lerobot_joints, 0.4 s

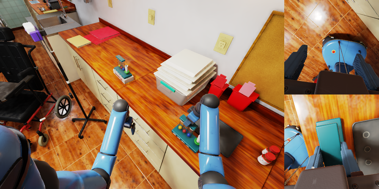R joints -7 26 91 10 -109 -45, 594 -115 148, 11 17 -98, 83 -56 0, 37. L joints 3 9 104 0 -113 -3, 478 237 82, 0 0 -100, 0 -100 0, 94. Torso joints 802. Base. Camera 106 23 829, 66 19 -72, 28 -96 0
{"right_j1.pos": -7.2, "right_j2.pos": 26.0, "right_j3.pos": 90.7, "right_j4.pos": 9.7, "right_j5.pos": -108.6, "right_j6.pos": -44.8, "right_grip.pos": 39, "left_j1.pos": 3.0, "left_j2.pos": 8.8, "left_j3.pos": 104.4, "left_j4.pos": 0.0, "left_j5.pos": -113.3, "left_j6.pos": -3.0, "left_grip.pos": 100, "t1.pos": 802.2, "forward.pos": 0.0, "left.pos": 0.0, "turn_left.pos": 0.0}

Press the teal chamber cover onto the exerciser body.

{"right_j1.pos": -7.1, "right_j2.pos": 25.4, "right_j3.pos": 88.7, "right_j4.pos": 9.4, "right_j5.pos": -105.9, "right_j6.pos": -45.4, "right_grip.pos": 29, "left_j1.pos": 3.1, "left_j2.pos": 9.0, "left_j3.pos": 104.2, "left_j4.pos": 0.0, "left_j5.pos": -113.2, "left_j6.pos": -3.1, "left_grip.pos": 100, "t1.pos": 802.1, "forward.pos": 0.2, "left.pos": 0.0, "turn_left.pos": 0.0}
